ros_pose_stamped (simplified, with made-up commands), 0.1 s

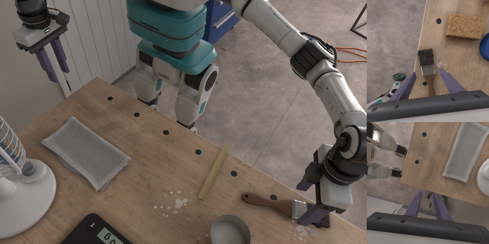R 467 -84 116, 0 0 -100, 99 15 0, 38. L 382 681 49, 0 0 -100, 94 35 0, 80. Camera 769 559 665, -53 -33 -78, -57 82 5
right_pose: {position: {x: 0.4667, y: -0.0835, z: 0.1155}, orientation: {x: -0.653, y: -0.758, z: -0.003, w: 0.000}}
right_gripper: {position: 0.0379}
left_pose: {position: {x: 0.3819, y: 0.6812, z: 0.0494}, orientation: {x: 0.571, y: 0.821, z: 0.001, w: 0.000}}
left_gripper: {position: 0.0797}

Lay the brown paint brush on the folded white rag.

right_pose: {position: {x: 0.4670, y: -0.0836, z: 0.1155}, orientation: {x: -0.653, y: -0.758, z: -0.003, w: 0.000}}
left_pose: {position: {x: 0.3809, y: 0.6821, z: 0.0294}, orientation: {x: 0.571, y: 0.821, z: 0.001, w: 0.000}}
left_gripper: {position: 0.0767}
